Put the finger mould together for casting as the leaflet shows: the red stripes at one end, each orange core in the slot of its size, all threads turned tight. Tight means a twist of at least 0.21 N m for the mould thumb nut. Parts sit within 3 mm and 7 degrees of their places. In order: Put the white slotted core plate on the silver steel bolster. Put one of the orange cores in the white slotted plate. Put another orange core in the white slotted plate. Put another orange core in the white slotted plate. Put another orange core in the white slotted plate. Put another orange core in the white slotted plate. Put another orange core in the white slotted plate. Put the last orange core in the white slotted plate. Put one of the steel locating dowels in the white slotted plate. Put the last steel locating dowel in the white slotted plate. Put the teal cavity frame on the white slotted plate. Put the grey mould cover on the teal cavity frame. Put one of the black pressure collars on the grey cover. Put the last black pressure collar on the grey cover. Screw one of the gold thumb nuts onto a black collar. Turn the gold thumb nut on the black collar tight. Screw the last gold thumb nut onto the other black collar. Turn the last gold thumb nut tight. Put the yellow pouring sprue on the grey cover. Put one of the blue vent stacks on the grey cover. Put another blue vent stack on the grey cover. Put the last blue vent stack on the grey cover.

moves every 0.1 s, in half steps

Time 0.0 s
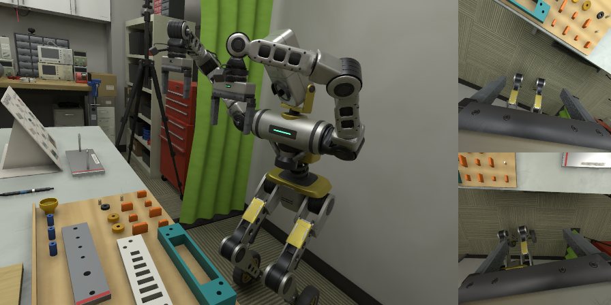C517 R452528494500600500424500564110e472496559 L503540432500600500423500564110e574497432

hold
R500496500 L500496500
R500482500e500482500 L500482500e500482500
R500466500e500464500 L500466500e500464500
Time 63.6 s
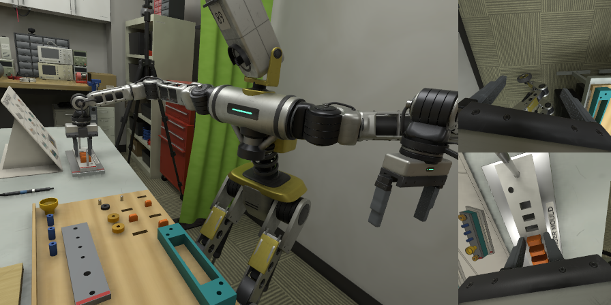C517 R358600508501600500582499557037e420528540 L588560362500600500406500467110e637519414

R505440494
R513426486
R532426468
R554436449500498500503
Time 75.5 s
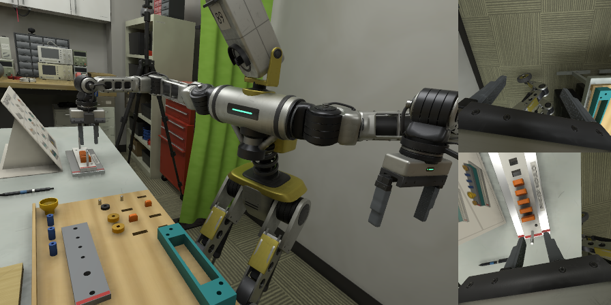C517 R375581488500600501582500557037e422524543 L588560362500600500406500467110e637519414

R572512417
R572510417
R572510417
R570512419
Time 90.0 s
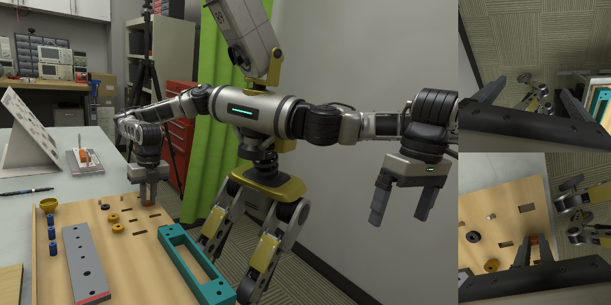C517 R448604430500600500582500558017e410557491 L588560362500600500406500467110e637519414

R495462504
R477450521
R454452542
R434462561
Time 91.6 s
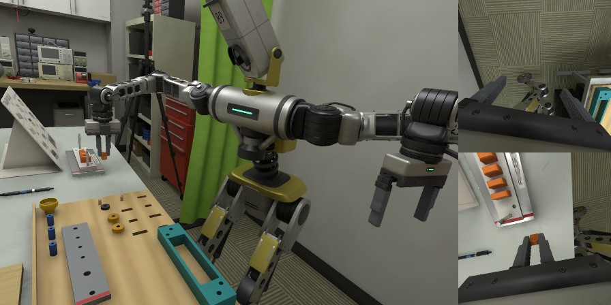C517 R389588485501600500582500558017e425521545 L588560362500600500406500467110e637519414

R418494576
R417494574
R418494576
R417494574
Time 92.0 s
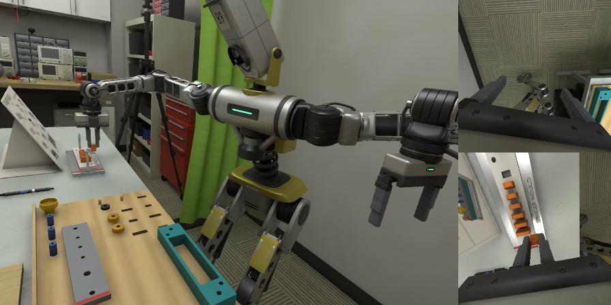C517 R371587501501600499582500557017e426521546 L588560362500600500406500467110e637519414

R419494573
R421498571
R424508568
R432524561
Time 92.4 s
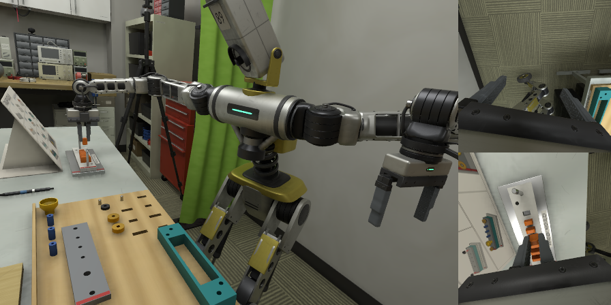C517 R355587516501600499582500558017e422525542 L588560362500600500406500467110e637519414

R444540550
R463544531
R483540513502500501500
R495524504
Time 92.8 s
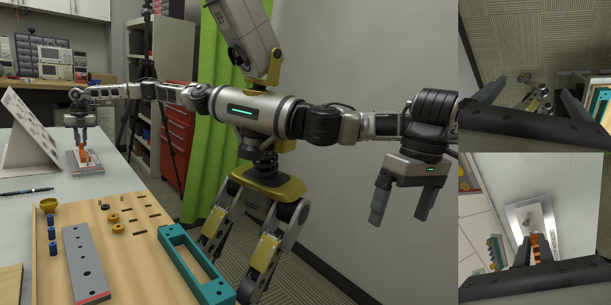C517 R348595522500600500582500558017e418530537 L588560362500600500406500467110e637519414

hold
hold
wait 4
R499502498
R499506498
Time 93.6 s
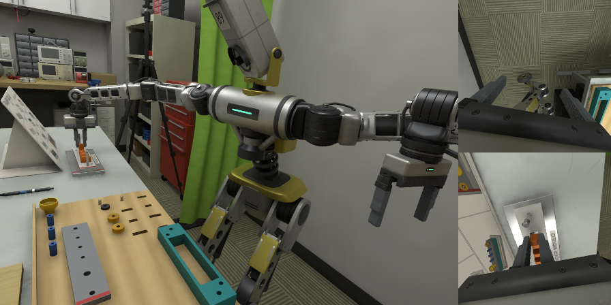C517 R348596522500600500582500557017e418530537 L588560362500600500406500467110e637519414

R499510498
R500512500
R500510500
R500510500
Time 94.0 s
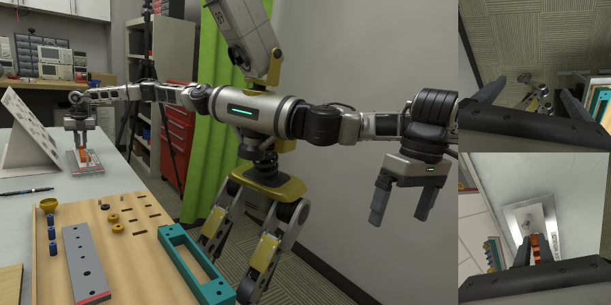C517 R348598522500600500582500557017e418531536 L588560362500600500406500467110e637519414

R500510500
R500510500
R500510500
R500510500
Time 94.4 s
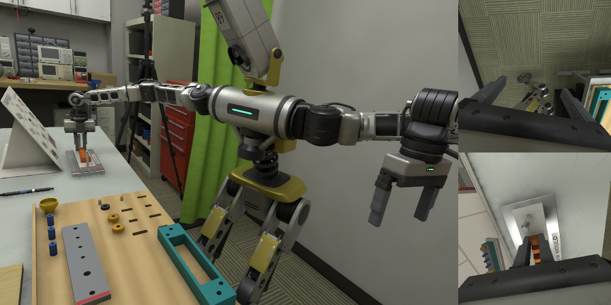C517 R348600522500600500582500557017e417531536 L588560362500600500406500467110e637519414

R500508500
hold
hold
R500502500500500500511
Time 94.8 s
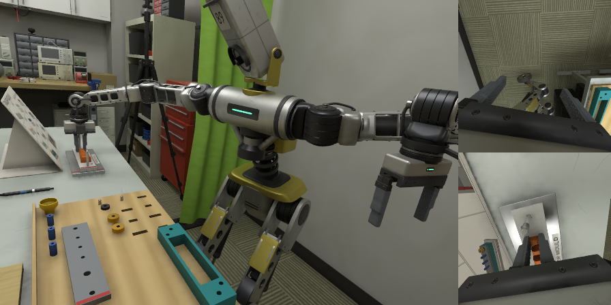C517 R348601522500600500582500557017e417532536 L588560362500600500406500467110e637519414

hold
hold
hold
R500496500
R500480500
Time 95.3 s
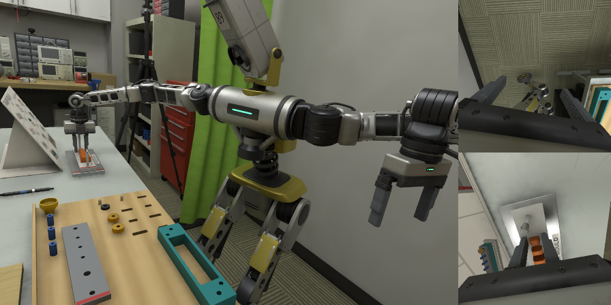C517 R348601522500600500582500558028e417532536 L588560362500600500406500467110e637519414

R500460500
R505434494
R510414485
R524410466
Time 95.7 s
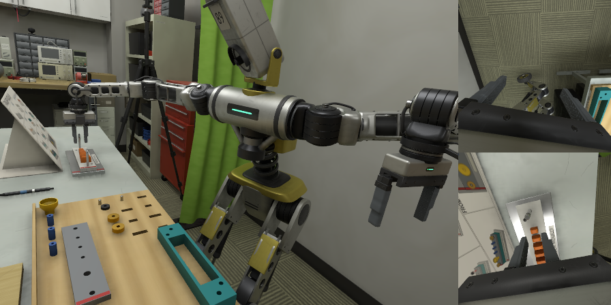C517 R349588520500600500582500558028e419528538 L588560362500600500406500467110e637519414

R536422446500500500496
R550454427
R558484414
R563506409
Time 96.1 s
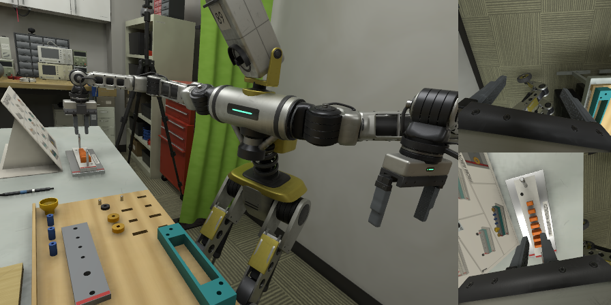C517 R359577506499600500582500558024e422525542 L588560362500600500406500467110e637519414

R563518407
R565522408
R563524407
R563522407
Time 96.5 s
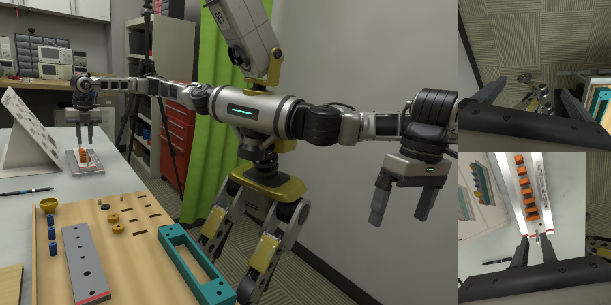C517 R372581486499600500582500557024e420526540 L588560362500600500406500467110e637519414

R563522409
R563522409
R561522409e471526456
R561522409
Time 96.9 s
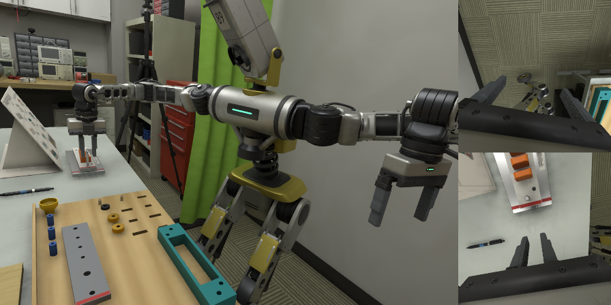C517 R385586467500600500582500557024e415532532 L588560362500600500406500467110e637519414

R561520409
R563524409
R563522409
R561520409
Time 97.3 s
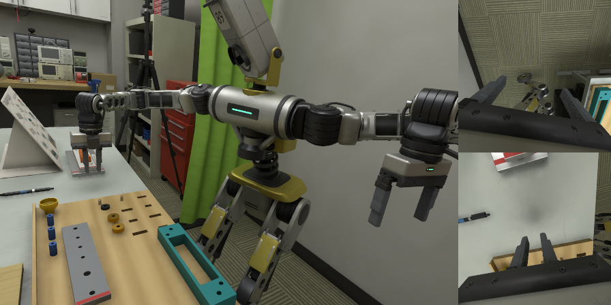C517 R397590450500600500582500557024e409540518 L588560362500600500406500467110e637519414

R560522412
R555524417
R552524427
R538522445
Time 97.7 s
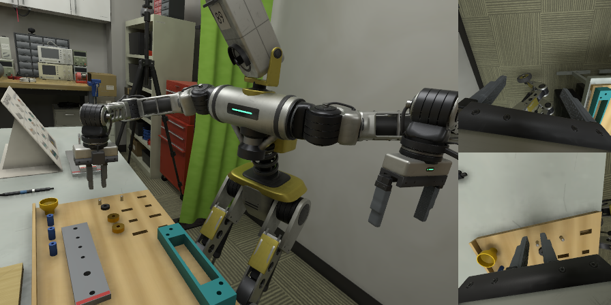C517 R410595430500600500582500557024e407547501 L588560362500600500406500467110e637519414

R524520466
R510514485
R505506494
hold
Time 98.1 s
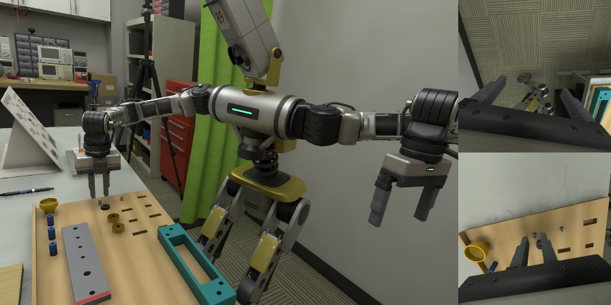C517 R414598425500600500582500557024e408550497 L588560362500600500406500467110e637519414

hold
hold
R500510500
R502520499
R502524499
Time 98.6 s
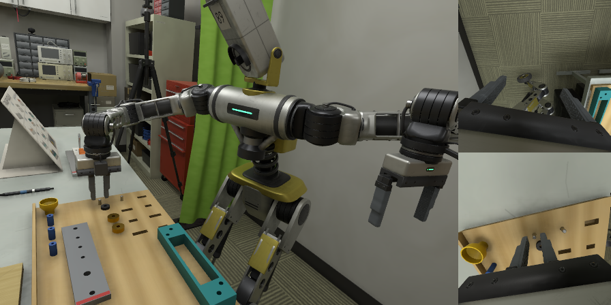C517 R414600425500600500582500558024e408550497 L588560362500600500406500467110e637519414

R499520498
R499514498
R500510500
hold
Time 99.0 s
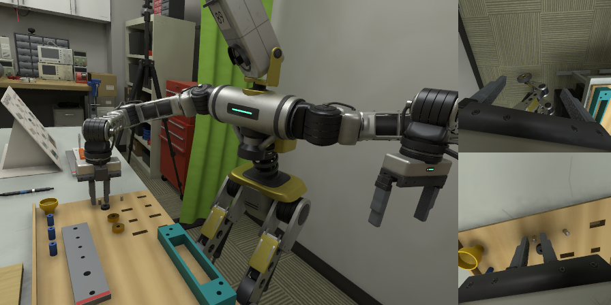C517 R414604425500600500582500558024e408552497 L588560362500600500406500467110e637519414

hold
R500498500498500501476
hold
R500500500
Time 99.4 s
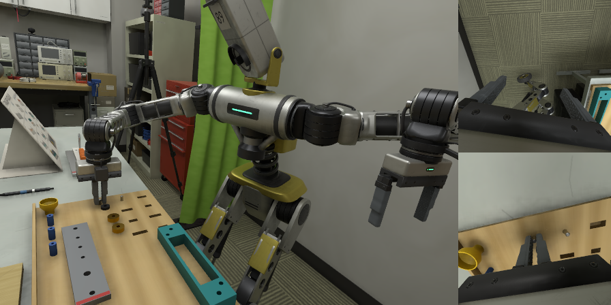C517 R414604425500600499582501558006e408551497 L588560362500600500406500467110e637519414

hold
hold
hold
R500482500
R497462505
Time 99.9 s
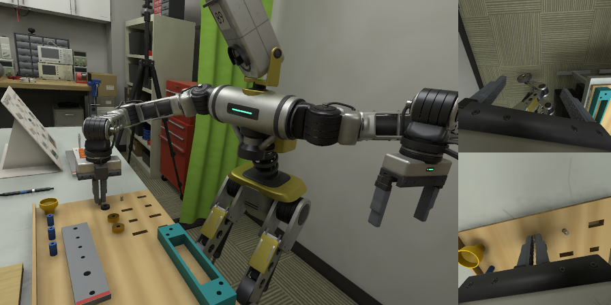C517 R414601425500600499582501558006e408551497 L588560362500600500406500467110e637519414

R484444525
R470438548
R457442569
R451454583501500498500
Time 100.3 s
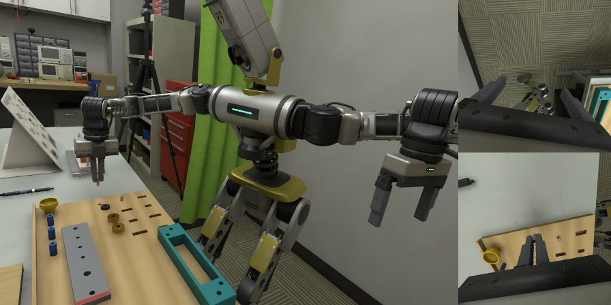C517 R407589436500600499582501558006e407545506 L588560362500600500406500467110e637519414

R445462591
R444466593
R446466593
R445466591
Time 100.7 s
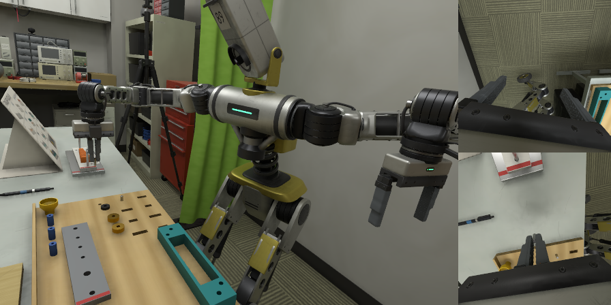C517 R395582456501600499582500558006e411536524 L588560362500600500406500467110e637519414

R443468591
R444468593
R444468593
R445468591
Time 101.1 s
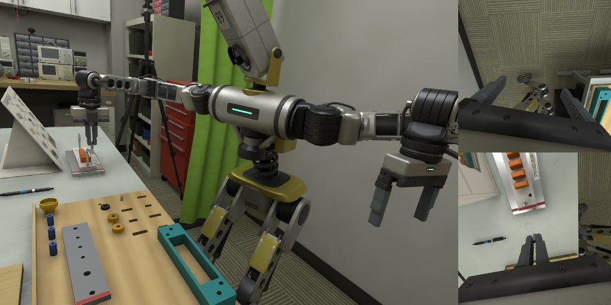C517 R384575476501600499582500558006e418528537 L588560362500600500406500467110e637519414

R446478588
R451496581
R466534556
R483572528
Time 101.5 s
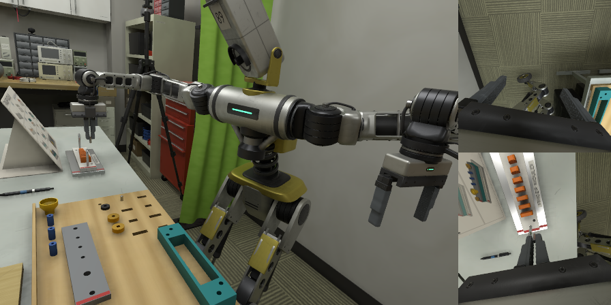C517 R375578490501600499582500558006e423523543 L588560362500600500406500467110e637519414

R493586510
R497582505
R501566502
R501548502
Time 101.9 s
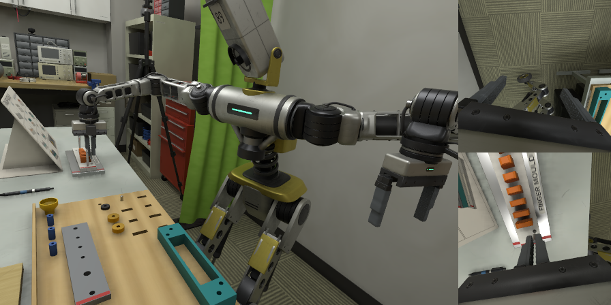C517 R374594491501600500582500558006e423524543 L588560362500600500406500467110e637519414

R500524500
hold
hold
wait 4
R500502500
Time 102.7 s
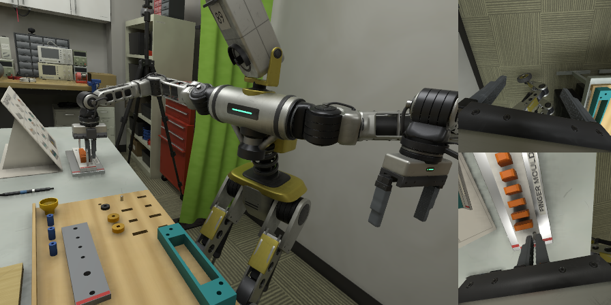C517 R374595491501600499582500558006e422524543 L588560362500600500406500467110e637519414

R500506500501500502500
R500508500
R500510500
R500510500
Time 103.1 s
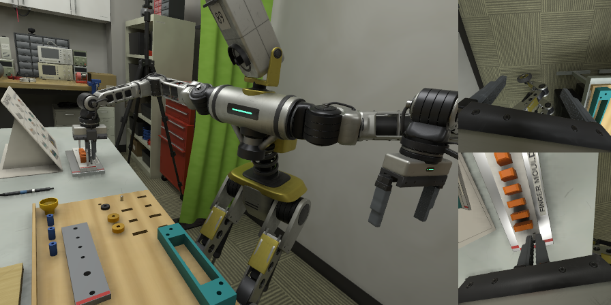C517 R374597491500600500582500558006e422525543 L588560362500600500406500467110e637519414

R500510500
R500510500
R500512500
R500510500
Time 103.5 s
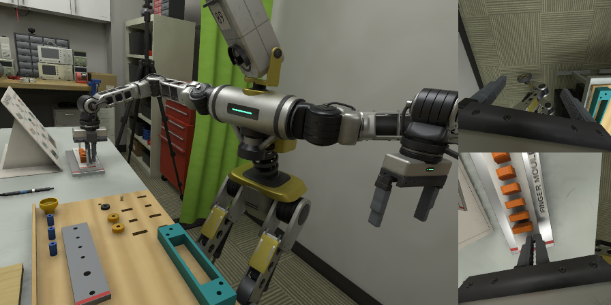C517 R374599491500600500582500558006e422525542 L588560362500600500406500467110e637519414

R502510499
R500508500
R500504500
hold
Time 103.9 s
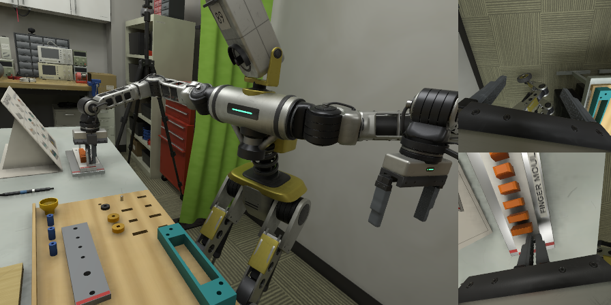C517 R375601491500600500582500558006e422525542 L588560362500600500406500467110e637519414

hold
R500500500500500500512
hold
hold
hold
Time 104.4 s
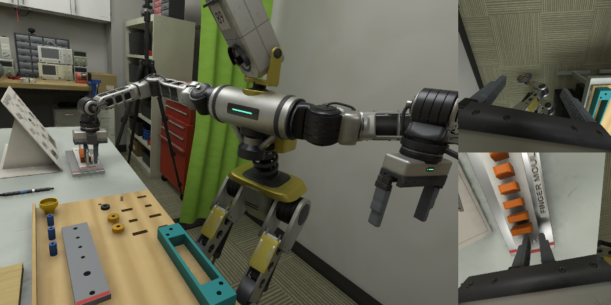C517 R375601491500600500582500558018e422525542 L588560362500600500406500467110e637519414

R500490500
R500472500
R500444500
R501418498e508496512
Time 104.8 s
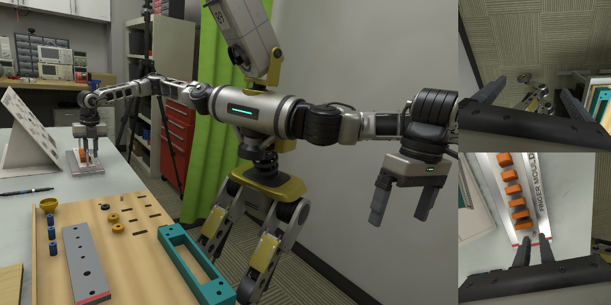C517 R375592491500600500582500558018e423524543 L588560362500600500406500467110e637519414

R503400497
R505392494
R516408483
R533436463
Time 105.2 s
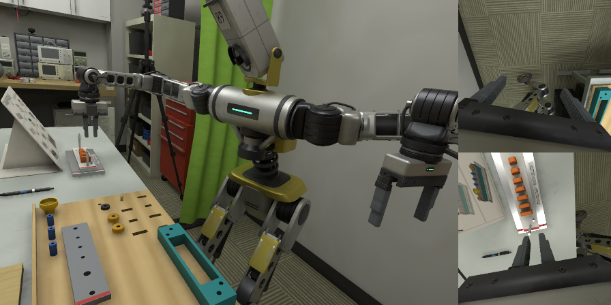C517 R377572488499600500582501557018e424524544 L588560362500600500406500467110e637519414

R550476444502500499506
R563514430
R571536423
R571542421
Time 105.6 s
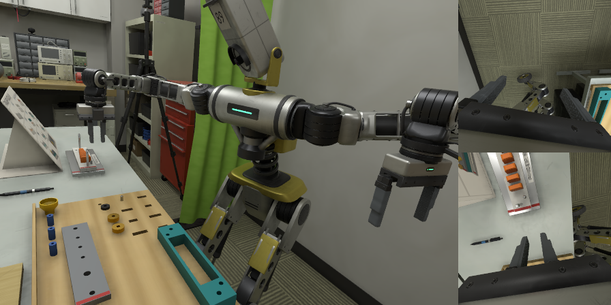C517 R391575474499600501582500558024e420526540 L588560362500600500406500467110e637519414

R571542421
R571542421
R571542423
R571542423
